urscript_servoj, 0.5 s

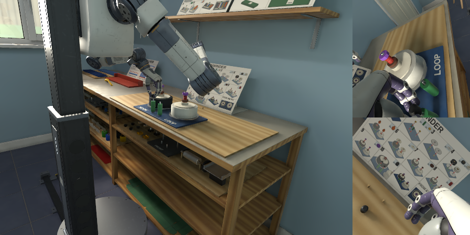R joints 38 27 -49 106 23 -81 42, 559 -91 972, 0 0 -100, 98 19 0, 30, tips 15 24 124, 23 69 125, 6 70 126, -10 40 66, -21 39 60. L joints 24 42 -64 133 31 -65 16, 325 42 924, 0 0 -100, -51 86 0, 10, tips 15 -34 124, 24 -60 126, 7 -59 125, -10 -43 55, -22 -42 51. Torso joints 812. Base. Camera -333 -915 1208, 62 71 -33, 77 -64 5
servoj([0.6610, 0.4766, -0.8523, 1.8544, 0.4015, -1.4174, 0.7244]) # right
rq_move(175) # right
set_thumb([0.015, 0.024, 0.124]) # right
set_index([0.023, 0.069, 0.125]) # right
set_middle([0.006, 0.070, 0.126]) # right
set_ring([-0.010, 0.040, 0.066]) # right
set_little([-0.021, 0.039, 0.060]) # right
servoj([0.4167, 0.7338, -1.1122, 2.3159, 0.5367, -1.1403, 0.2739]) # left
rq_move(227) # left
set_thumb([0.015, -0.034, 0.124]) # left
set_index([0.024, -0.060, 0.126]) # left
set_middle([0.007, -0.059, 0.125]) # left
set_ring([-0.010, -0.043, 0.055]) # left
set_little([-0.022, -0.042, 0.051]) # left
set_torso([0.812])
set_base([0.000, 0.000, 0.0000])

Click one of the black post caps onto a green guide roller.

servoj([0.6614, 0.4724, -0.8549, 1.8499, 0.3979, -1.4161, 0.7252]) # right
rq_move(174) # right
set_middle([0.006, 0.069, 0.125]) # right
servoj([0.4067, 0.7367, -1.1154, 2.3062, 0.5300, -1.1208, 0.2677]) # left
rq_move(255) # left
set_thumb([0.017, -0.048, 0.120]) # left
set_index([0.022, -0.051, 0.123]) # left
set_middle([0.006, -0.052, 0.122]) # left
set_ring([-0.011, -0.044, 0.055]) # left
set_little([-0.021, -0.042, 0.051]) # left
set_base([0.000, 0.000, 0.0001])
